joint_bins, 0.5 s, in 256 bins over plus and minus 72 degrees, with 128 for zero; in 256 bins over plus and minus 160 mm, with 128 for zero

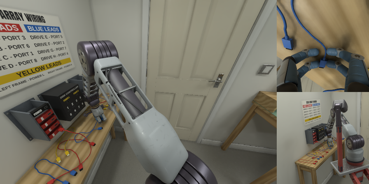R joints -2 50 92 -7 38 4, 891 -1 819, 1 -7 -100, 100 6 0, 17, tips 18 -16 130, 18 17 130, -18 16 131, -18 -17 131. Torso joints 419. Base. Camera 276 132 1414, 65 -56 -51, -65 -76 0

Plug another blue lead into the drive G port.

128 128 128 128 128 128 4 128 131 128 128 123 128 128 130 127 128 126 128 128 128 128 128
